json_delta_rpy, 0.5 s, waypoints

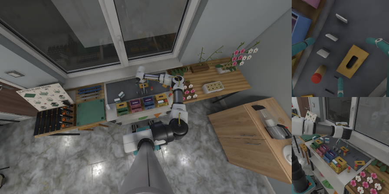R 582 -102 842, -11 0 -99, 99 0 -11, 145, tips 0 -79 200, 68 39 200, -68 39 200. Base. Camera 39 -19 1929, 35 -8 -93, -22 -97 0

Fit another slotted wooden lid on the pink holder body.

{"arm": {"position": {"x": 15.4, "y": -22.3, "z": -14.4}, "rotation": {"roll": -0.3, "pitch": -1.1, "yaw": 0.0}, "grip": 0.82, "thumb": {"thumb_x": 0.0, "thumb_y": -0.2, "thumb_z": 0.0}, "index": {"index_x": -0.1, "index_y": 0.1, "index_z": 0.0}, "middle": {"middle_x": 0.9, "middle_y": -0.1, "middle_z": -0.2}}, "base": {"forward": 0.0, "left": 0.5, "turn_left": 0.0}}
